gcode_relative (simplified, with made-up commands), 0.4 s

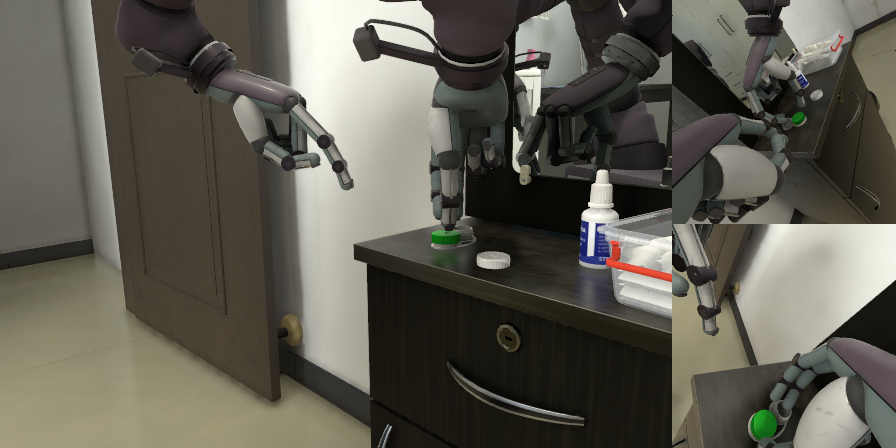R 682 -429 660, -1 2 -100, 92 40 0, 36, tips 15 16 140, 24 67 141, 6 68 141, -9 32 70, -22 32 63. L 646 -242 677, 7 -18 -98, -39 90 -19, 0, tips 35 -88 105, 29 -117 140, 5 -31 67, -9 -29 61, -21 -31 56. Camera 92 -680 789, 81 54 -21, 55 -84 -4

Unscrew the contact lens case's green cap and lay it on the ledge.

T1 G91 G1 X-0.5 Y0.0 Z1.6 A0.3 B0.2 C-30.9 S36.4
T2 G91 G1 X-0.1 Y-0.2 Z0.0
